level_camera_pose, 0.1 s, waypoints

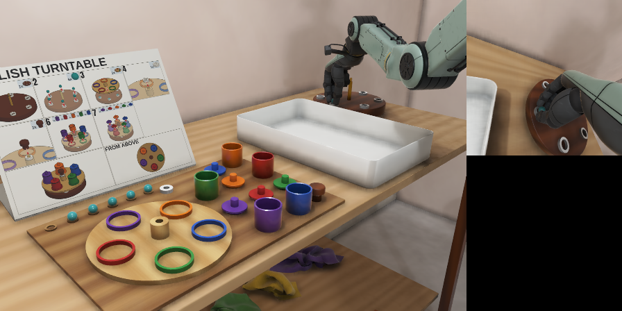R 323 385 1411, 0 100 0, -16 0 99, 9, tips 19 40 149, 31 68 150, 9 69 149, -14 51 69. Base. Camera 1245, 0 38 92, 100 1 0
R581596603500600500484500599009t500500500i500500500m500500500r500500500 B500500500

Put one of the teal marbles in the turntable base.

R581596603500600500483500599011i500500501m500500501r500499501
